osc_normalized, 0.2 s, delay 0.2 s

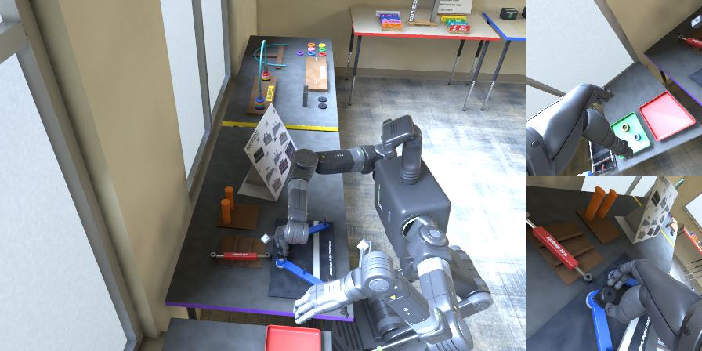R 481 11 102, 0 0 -100, 12 -99 0, 32, tips 10 23 124, 26 68 125, 6 72 126, -10 43 56, -22 41 51. L 451 460 372, 0 0 -100, -98 21 0, 96, tips 15 12 123, 21 -106 124, 4 -106 125, -13 -107 122, -28 -104 102. Base. Camera 664 1043 1313, -8 -77 -63, -99 10 0

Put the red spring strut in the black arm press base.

[0.039, -0.008, 0.089, -0.001, -0.001, 0.175, -0.01, 0.007, -0.002, 0.001, -0.004, -0.006, 0.000, 0.000, 0.000, 0.000, 0.000, -0.005, 0.015, -0.001, -0.003, 0.010, 0.000, 0.000, 0.000, 0.000, 0.000, 0.000, -1.00, 0.000, 0.000, 0.000, 0.000, 0.000, 0.000, 0.000, 0.000, 0.000, 0.000, 0.000, 0.000, 0.000, 0.000, 0.000, 0.000, 0.000, 0.000]
